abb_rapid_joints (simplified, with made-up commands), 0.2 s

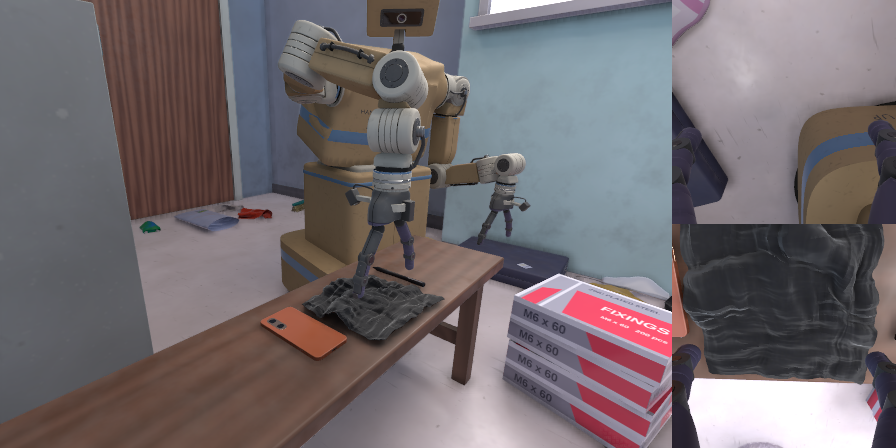R joints 121 31 -119 60 -70 17 16, 566 -373 389, 1 -1 -100, -25 97 -1, 126, tips 0 -74 146, 0 73 147. L joints 16 -1 1 119 -2 -114 90, 341 280 272, -6 0 -100, 0 -100 0, 126, tips 0 75 146, 0 -74 147. Torso joints 24. Camera 980 -738 646, -81 51 -29, 53 85 1
T_ROB_R: MoveAbsJ [121.0,31.0,-119.0,60.5,-70.3,16.8,16.3], v10, fine, tool0;
T_ROB_R: g_MoveTo 126.1;
T_ROB_R: Set_thumb [0.0,-73.8,146.2];
T_ROB_R: Set_index [0.0,73.3,146.6];
T_ROB_L: MoveAbsJ [16.0,-1.0,1.2,119.3,-2.0,-114.4,90.5], v10, fine, tool0;
T_ROB_L: g_MoveTo 126.1;
T_ROB_L: Set_thumb [0.0,74.6,146.0];
T_ROB_L: Set_index [0.0,-74.1,146.5];
Set_torso [23.6];

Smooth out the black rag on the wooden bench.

T_ROB_R: MoveAbsJ [123.5,41.3,-115.2,78.2,-73.1,10.5,22.1], v400, fine, tool0;
T_ROB_R: Set_thumb [0.0,-74.5,145.9];
T_ROB_R: Set_index [0.0,73.9,146.5];
T_ROB_L: MoveAbsJ [16.0,-1.0,1.1,119.2,-2.0,-114.4,90.6], v10, fine, tool0;
